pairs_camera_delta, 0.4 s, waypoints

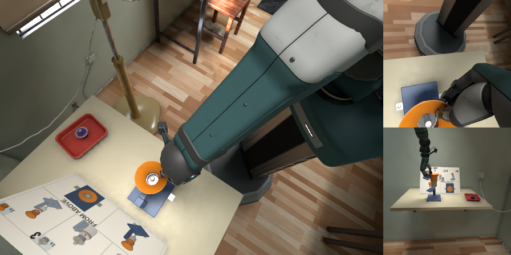R -76 134 561, -68 34 65, 73 19 66, 0, tips 15 41 124, 21 55 125, 5 56 125. Base. Camera 787, 11 -39 -92

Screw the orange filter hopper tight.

position x=-10 y=+27 z=-13 rotation rx=-5.2 ry=+19.6 rz=+46.0 thumb thumb_x=+2 thumb_y=+19 thumb_z=-8 index index_x=-1 index_y=-14 index_z=-5 middle middle_x=+0 middle_y=-8 middle_z=-4 | base forward=-1 left=+0 turn_left=+0.0
